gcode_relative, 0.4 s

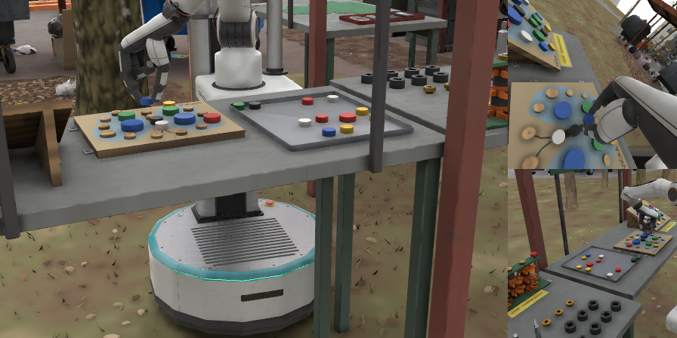R 598 -350 83, 1 1 -100, -58 -81 -1, 12, tips 21 44 176, 22 91 178, 10 64 89, -15 60 80, -31 59 72. Camera 2175 -516 483, -90 24 -35, 26 97 -1

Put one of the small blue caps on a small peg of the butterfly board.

G91 G1 X-25.7 Y-77.6 Z-10.4 A0.0 B0.1 C-9.8 S0.0
